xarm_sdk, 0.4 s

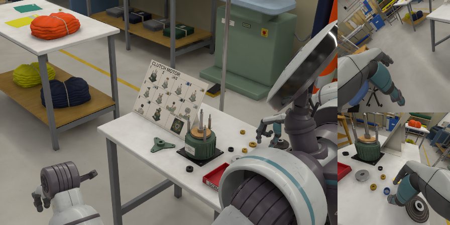R 588 -615 812, -1 34 -94, 100 0 -1, 26, tips 22 26 153, 22 90 155, 9 55 92. L 635 436 1001, 0 0 -100, -100 0 0, 119, tips 21 13 152, 30 -130 154, 6 -130 154. Base. Camera -319 856 1924, 63 -60 -49, -69 -73 0
right.set_servo_cartesian([588.3, -615.4, 811.5, -179.2, -20.2, 89.7])
right.set_gripper_position(183)
right.move_thumb(21.7, 26.2, 153.3)
right.move_index(21.9, 89.6, 154.9)
right.move_middle(8.9, 54.6, 92.3)
left.set_servo_cartesian([634.7, 436.1, 1001.1, 180.0, 0.0, -90.0])
left.set_gripper_position(850)
left.move_thumb(21.4, 13.5, 151.9)
left.move_index(29.9, -129.6, 153.6)
left.move_middle(5.8, -130.1, 154.5)
base.move(0.0, 0.0, 0.0)

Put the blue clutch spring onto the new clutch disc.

right.set_servo_cartesian([590.7, -597.2, 796.2, -179.2, -20.1, 89.7])
right.set_gripper_position(184)
right.move_thumb(21.6, 26.3, 153.3)
right.move_index(21.6, 89.3, 154.8)
right.move_middle(8.1, 54.2, 91.7)
left.set_servo_cartesian([634.8, 436.0, 1001.0, 180.0, 0.0, -90.0])
base.move(0.0, -0.1, 0.0)
